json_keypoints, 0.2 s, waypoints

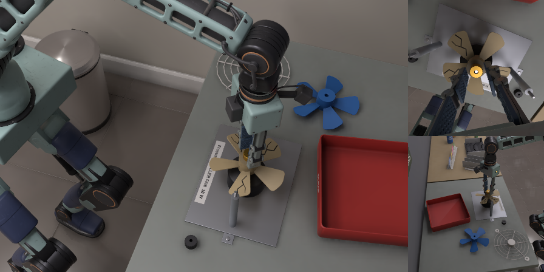R 597 114 120, 0 0 -100, 75 -67 0, 35. Base. Camera 822 -453 1018, -29 50 -82, 86 51 0
{"arm": {"points": [597.5, 114.1, 240.4, 576.7, 132.6, 120.4, 617.8, 96.0, 120.3]}, "base": [0.0, 0.0, 0.000]}

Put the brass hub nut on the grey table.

{"arm": {"points": [597.3, 114.1, 239.4, 587.8, 140.2, 119.4, 606.5, 88.4, 119.3]}, "base": [0.2, 0.0, 0.000]}
